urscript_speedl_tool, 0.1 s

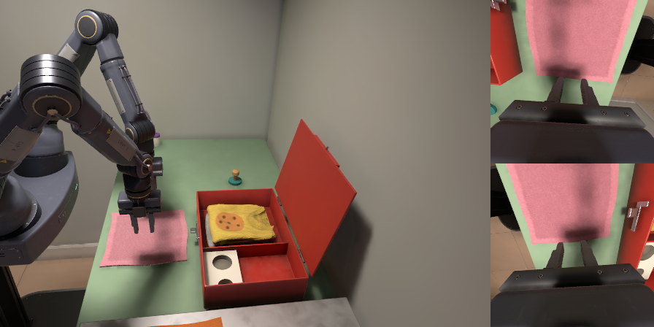R -243 700 780, 3 100 2, 99 -3 16, 33. L -274 699 956, 4 100 -2, -99 3 -17, 33. Base. Camera 815, 4 51 86, 100 -7 0

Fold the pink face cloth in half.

speedl(in_tool([-0.015, -0.158, 0.064, -0.10, -0.06, 0.00]), a=5) # right
rq_move(174) # right
speedl(in_tool([-0.023, 0.161, 0.062, 0.02, -0.06, 0.01]), a=5) # left
rq_move(173) # left
set_base([0.000, 0.000, 0.00])
